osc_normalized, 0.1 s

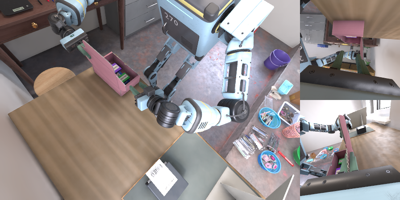R 551 -153 911, -8 98 -18, 99 7 -9, 3. L 495 108 906, -13 -91 -39, 97 -19 11, 37. Base. Camera 741 332 1448, -40 -23 -89, -71 69 15

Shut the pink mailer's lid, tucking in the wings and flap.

[0.000, 0.000, 0.000, 0.000, 0.000, 0.000, 1.00, 0.120, 0.033, 0.003, -0.114, 0.116, 0.137, 0.63, 0.000, 0.000, 0.000]
